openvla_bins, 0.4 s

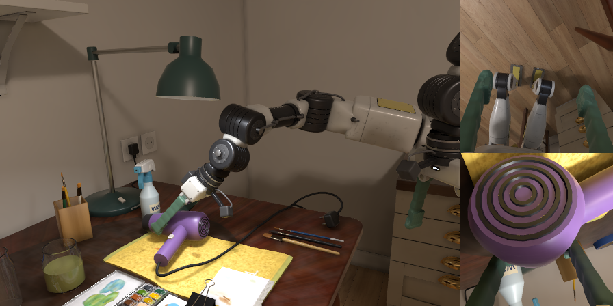R -161 180 885, -64 69 32, -39 6 -92, 63. L 377 152 608, 13 95 29, -25 -25 93, 124. Camera 441, -4 -96 -27

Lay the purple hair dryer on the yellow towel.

128 129 128 124 127 132 192 128 128 128 128 128 128 255
